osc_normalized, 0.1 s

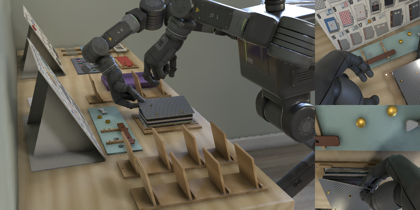R 482 -54 55, -76 58 -28, 15 -26 -95, 0, tips 15 41 123, 23 52 125, 6 51 125, -10 43 55, -22 42 51. L 459 119 184, -29 -34 -90, -95 -2 31, 34, tips 15 -23 124, 24 -71 125, 6 -71 125, -10 -40 66, -21 -39 60. Base. Camera 825 1295 531, -27 -90 -33, -96 29 0

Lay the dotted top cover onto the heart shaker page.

[0.001, -0.001, 0.003, 0.000, 0.000, 0.000, 1.00, -0.007, -0.047, 0.034, 0.007, 0.023, 0.013, 0.004, 0.027, 0.018, 0.000, 0.000, 0.000, 0.000, 0.000, 0.000, 0.025, -0.013, -0.020, 0.018, -0.020, 0.000, 0.32, -0.001, -0.006, 0.000, 0.000, 0.006, 0.000, 0.000, 0.000, 0.000, 0.000, 0.000, 0.000, 0.000, 0.000, 0.000, 0.000, 0.000, 0.000]
